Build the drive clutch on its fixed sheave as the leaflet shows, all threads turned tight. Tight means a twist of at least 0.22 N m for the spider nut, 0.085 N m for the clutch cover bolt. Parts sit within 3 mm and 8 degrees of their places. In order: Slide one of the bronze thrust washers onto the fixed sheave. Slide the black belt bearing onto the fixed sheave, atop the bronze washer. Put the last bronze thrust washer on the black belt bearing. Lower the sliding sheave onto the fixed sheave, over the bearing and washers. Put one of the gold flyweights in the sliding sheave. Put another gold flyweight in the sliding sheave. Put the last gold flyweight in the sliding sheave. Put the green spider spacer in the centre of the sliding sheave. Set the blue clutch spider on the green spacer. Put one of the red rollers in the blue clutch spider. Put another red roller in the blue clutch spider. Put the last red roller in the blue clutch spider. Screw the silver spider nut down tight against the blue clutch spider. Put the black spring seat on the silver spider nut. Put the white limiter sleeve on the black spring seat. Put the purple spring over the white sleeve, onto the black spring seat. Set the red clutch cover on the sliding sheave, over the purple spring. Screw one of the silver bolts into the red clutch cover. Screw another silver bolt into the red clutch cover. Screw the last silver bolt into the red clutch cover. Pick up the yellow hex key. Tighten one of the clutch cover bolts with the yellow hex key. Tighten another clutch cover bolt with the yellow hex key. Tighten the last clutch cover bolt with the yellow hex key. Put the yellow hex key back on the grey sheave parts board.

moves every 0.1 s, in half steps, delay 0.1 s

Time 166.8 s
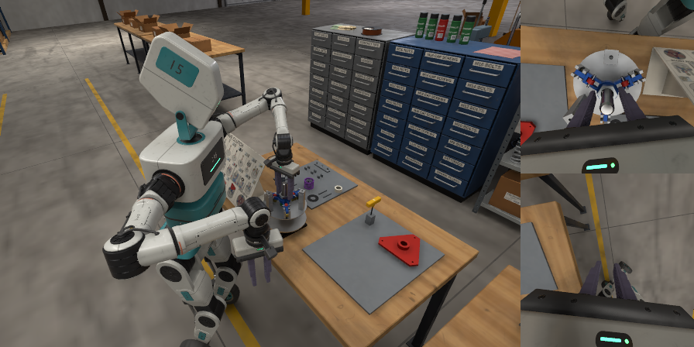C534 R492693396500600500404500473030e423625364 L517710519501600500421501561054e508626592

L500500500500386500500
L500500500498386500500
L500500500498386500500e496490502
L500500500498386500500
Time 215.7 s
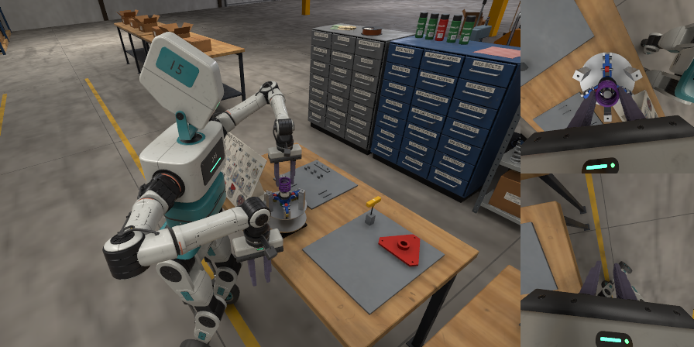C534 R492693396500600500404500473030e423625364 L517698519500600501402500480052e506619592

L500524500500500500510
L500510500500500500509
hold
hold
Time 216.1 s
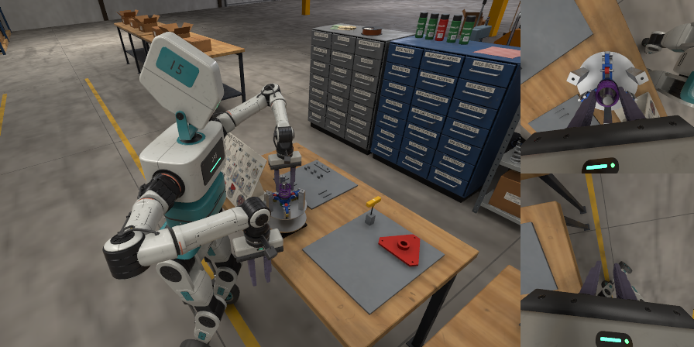C534 R492693396500600500404500473030e423625364 L517702519500600501402500480052e507621592

hold
hold
hold
hold
L500490500
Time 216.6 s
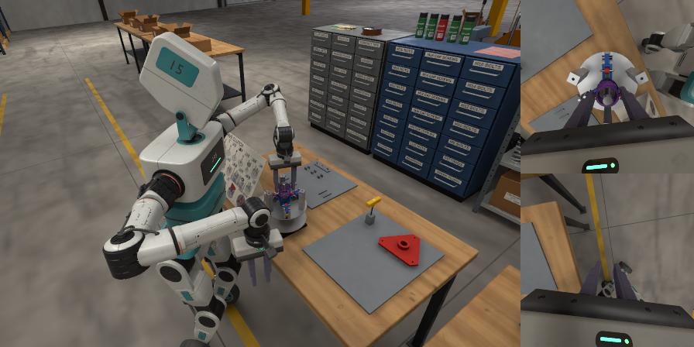C534 R492693396500600500404500473030e423625364 L517702519500600501402500480061e507621592

L500476500
L500460500
L500448500
L500450500
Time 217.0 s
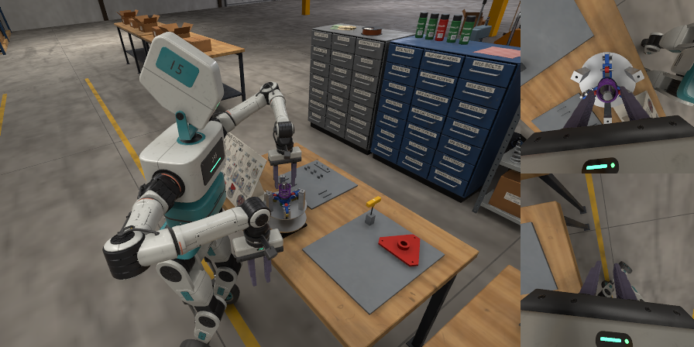C534 R492693396500600500404500473030e423625364 L517696519500600501402500480061e506619592

L500458500
L500472500
L500484500
hold
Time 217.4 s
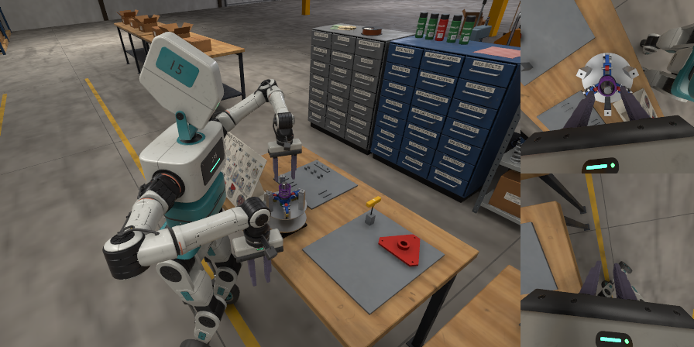C534 R492693396500600500404500473030e423625364 L517687519500600501402500480061e504616593

hold
hold
B500500497
B500500489
B500500477
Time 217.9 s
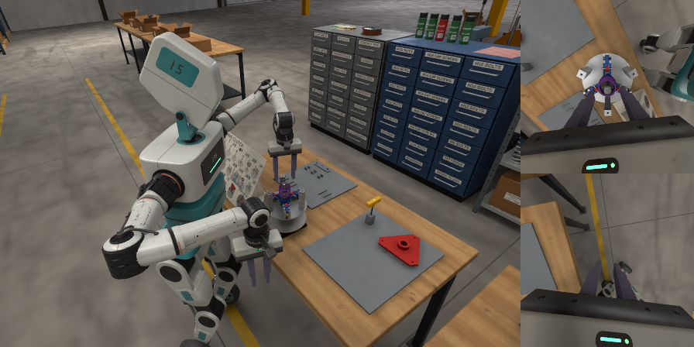C534 R491693395500600500404500473030e423625364 L517687518500600501402500481061e504616592

R498500498 L500500498 B500500465
B500500455
L500500498 B500500445
L500500498 B500500437
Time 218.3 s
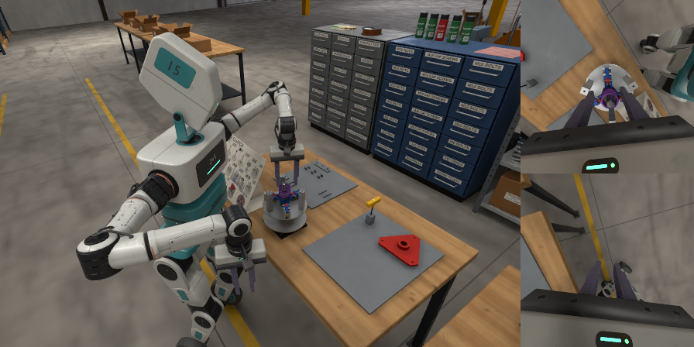C534 R478693387500600500401500485030e409625364 L518687506500600501400500492061e513616583

B500500431
R498500498 B500500427
B500500425
R500500500500502500500 B500500425
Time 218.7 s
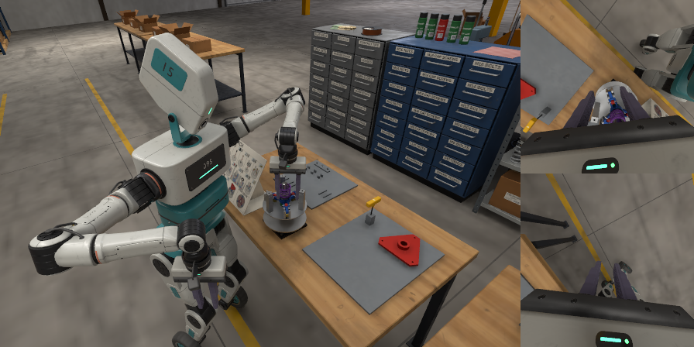C534 R448693375500600500400500509030e373625370 L517687480500600501401500517061e532616553

B500500426
B500500429
B500500435
B500500443
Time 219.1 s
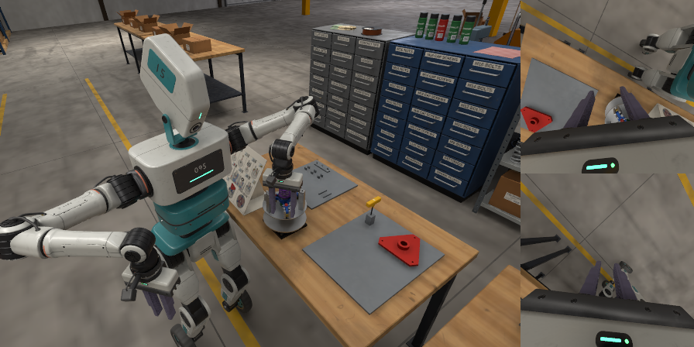C534 R423693371501600500404501529030e352625380 L511687461500600501407500536061e539616533

B500500452
B500500461
B500500472
R502500500 B500500484
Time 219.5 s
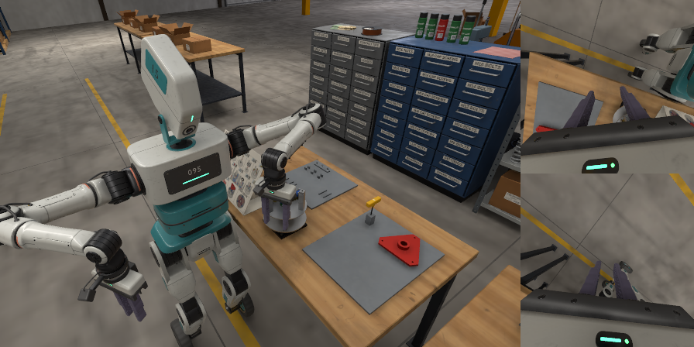C534 R405693371501600500409501542030e334625391 L505687448500600501413500549061e543616514

R504500500500498502500 L502500502
hold
hold
hold
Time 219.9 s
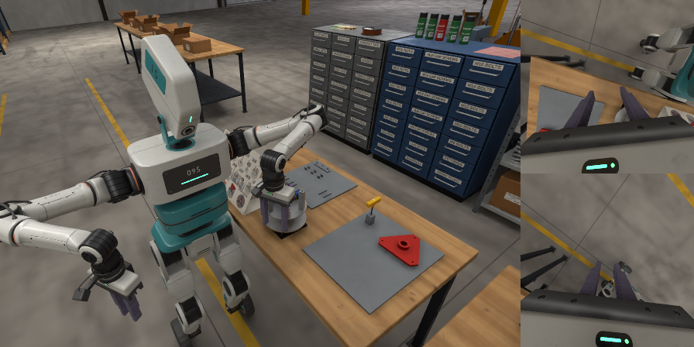C534 R404693371500600500410500543030e332625393 L504687447500600501413500550061e543616510

hold
L516506502498494500500
L535512506496488502500
L560518511494480503500
